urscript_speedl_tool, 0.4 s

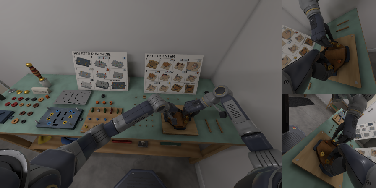R 294 594 338, 0 100 -1, -100 0 1, 5, tips 14 33 123, 16 61 124, 6 44 72, -10 40 64, -22 39 58. L 175 591 333, 0 100 0, -86 0 -50, 4, tips 16 -34 124, 15 -61 125, 6 -43 72, -10 -40 64, -21 -39 58. Base. Head 3 48. Camera 641, 0 74 67, 100 0 0

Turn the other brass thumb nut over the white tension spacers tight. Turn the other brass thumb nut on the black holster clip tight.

speedl(in_tool([0.000, 0.001, 0.000, 0.00, 0.00, 1.96]), a=5) # right
rq_move(255) # right
set_thumb([0.002, 0.003, -0.001]) # right
set_index([0.001, -0.005, -0.001]) # right
set_middle([0.000, 0.000, -0.007]) # right
set_ring([0.000, 0.000, -0.007]) # right
set_little([0.001, 0.002, -0.004]) # right
speedl(in_tool([0.001, 0.001, 0.000, -0.01, 0.00, 1.95]), a=5) # left
rq_move(255) # left
set_thumb([-0.001, -0.001, -0.001]) # left
set_index([0.001, 0.003, -0.001]) # left
set_middle([0.000, 0.000, -0.005]) # left
set_ring([0.000, 0.000, -0.007]) # left
set_little([0.000, -0.003, -0.004]) # left
set_base([0.000, 0.000, 0.000])
set_head([0.00, 0.00])
